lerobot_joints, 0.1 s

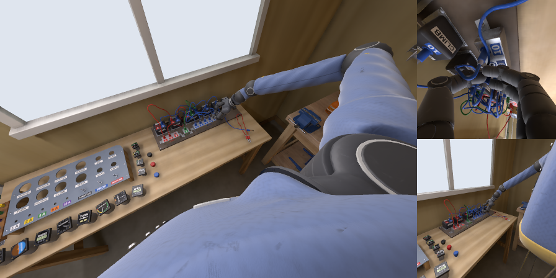R joints 81 64 -118 99 -19 3 -43, 785 -375 80, 40 47 -79, -90 35 -25, 0, tips 0 -12 159, 15 1 157, -15 15 162. Torso joints 919. Base. Head -24 57. Camera 121 -37 871, 50 -22 -84, -40 -92 0
{"j1.pos": 81.4, "j2.pos": 63.6, "j3.pos": -118.0, "j4.pos": 98.5, "j5.pos": -18.8, "j6.pos": 2.6, "j7.pos": -42.6, "grip.pos": 0, "thumb_x.pos": 0.0, "thumb_y.pos": -12.1, "thumb_z.pos": 159.0, "index_x.pos": 15.2, "index_y.pos": 1.2, "index_z.pos": 156.7, "middle_x.pos": -15.2, "middle_y.pos": 14.7, "middle_z.pos": 161.7, "t1.pos": 918.9, "forward.pos": 0.0, "left.pos": 0.0, "turn_left.pos": 0.0, "pan.pos": -23.5, "tilt.pos": 56.6}

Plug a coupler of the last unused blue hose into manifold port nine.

{"j1.pos": 81.2, "j2.pos": 63.7, "j3.pos": -118.0, "j4.pos": 98.4, "j5.pos": -18.7, "j6.pos": 2.4, "j7.pos": -42.6, "grip.pos": 0, "thumb_x.pos": 0.0, "thumb_y.pos": 3.9, "thumb_z.pos": 149.0, "index_x.pos": 15.2, "index_y.pos": -4.8, "index_z.pos": 153.7, "middle_x.pos": -15.2, "middle_y.pos": -3.3, "middle_z.pos": 152.7, "t1.pos": 918.8, "forward.pos": -0.1, "left.pos": 0.0, "turn_left.pos": 0.0, "pan.pos": -23.4, "tilt.pos": 56.6}
